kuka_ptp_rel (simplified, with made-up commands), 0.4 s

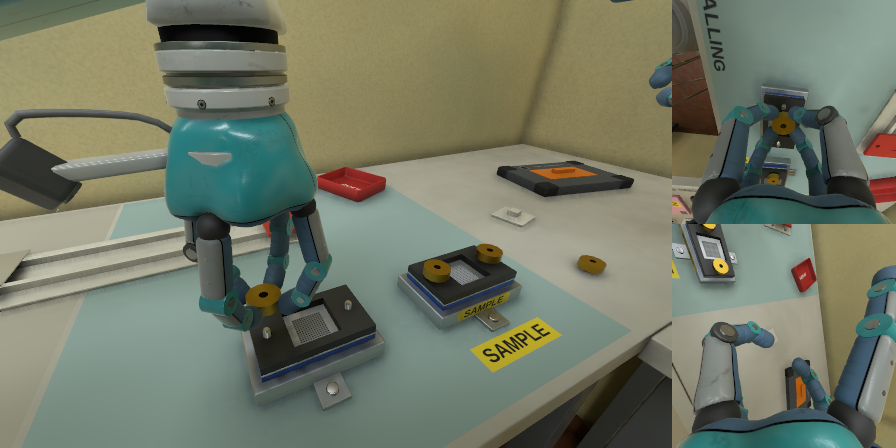R joints 21 108 -27 127 -69 24 -122, 433 -342 197, 58 50 -64, 77 -59 24, 31, tips 0 -23 112, 96 0 108, 0 22 111, -95 0 110. L joints 71 23 -64 111 -105 101 168, 334 26 73, -1 0 -100, 33 94 0, 21, tips 0 16 123, 17 0 122, 0 -18 123, -18 0 122. Torso joints 451. Base. Head -6 29. Camera 167 -10 220, 87 -10 -48, -11 -99 0

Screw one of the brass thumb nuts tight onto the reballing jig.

R: PTP_REL {A1 -0.02, A2 0.03, A3 0.00, A4 0.00, A5 0.05, A6 -0.03, A7 -0.04}
R: GRIP(31.2)
L: PTP_REL {A1 0.13, A2 -0.02, A3 0.14, A4 -0.11, A5 0.14, A6 0.09, A7 -0.06}
L: GRIP(5.5)
L: SET_index({index_x 0.2, index_y 0.0, index_z -0.9})
